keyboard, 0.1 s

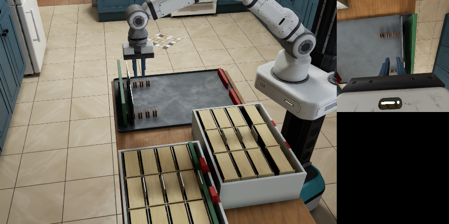R -112 705 1144, -1 100 -1, -99 -1 -16, 18. Base. Camera 876, 0 62 79, 100 0 0

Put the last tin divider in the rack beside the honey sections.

> a12 w11
